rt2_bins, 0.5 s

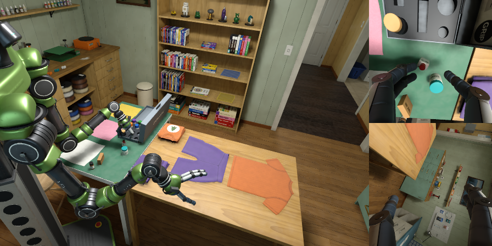R 624 -416 1120, 91 -27 -31, 38 26 89, 126, tips 0 -75 146, 12 74 147, -12 74 147. L 465 311 895, 0 0 -100, 71 -71 0, 53, tips 0 36 146, 12 -35 147, -12 -35 146. Base. Camera 274 -916 1895, 38 72 -58, 90 -43 6

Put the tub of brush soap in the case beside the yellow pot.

0 128 128 128 128 128 128 0 128 128 128 128 128 128 128 128 128 112 91 114 128 128 128 147 128 128 128 128 128 128 128 128 128 128 128 128
